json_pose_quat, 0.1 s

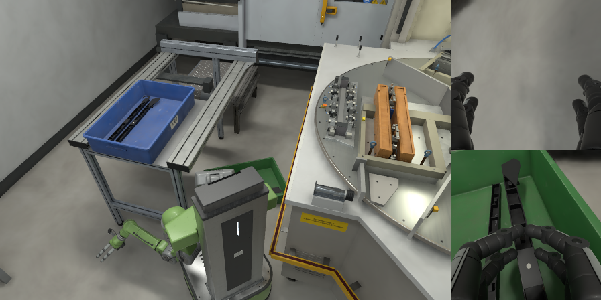R 484 -430 103, -28 -73 -63, -90 43 -10, 0, tips 18 -9 143, 18 6 142, -18 19 146, -18 -19 146. L 416 596 202, 6 70 -71, 60 -59 -54, 126, tips 18 74 147, 18 -74 147, -18 -74 147, -18 74 147. Camera -792 308 1918, 67 -30 -68, -44 -90 -4
{"right": {"position": [0.484, -0.430, 0.103], "rotation": [0.341, 0.460, -0.775, 0.267], "gripper": 0.000, "thumb": [0.018, -0.009, 0.143], "index": [0.018, 0.006, 0.142], "middle": [-0.018, 0.019, 0.146], "ring": [-0.018, -0.019, 0.146]}, "left": {"position": [0.416, 0.596, 0.202], "rotation": [0.352, -0.881, -0.281, -0.147], "gripper": 0.126, "thumb": [0.018, 0.074, 0.147], "index": [0.018, -0.074, 0.147], "middle": [-0.018, -0.074, 0.147], "ring": [-0.018, 0.074, 0.147]}}

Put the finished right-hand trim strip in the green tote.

{"right": {"position": [0.484, -0.431, 0.078], "rotation": [0.338, 0.462, -0.775, 0.267], "middle": [-0.018, 0.006, 0.142], "ring": [-0.018, -0.007, 0.142]}}
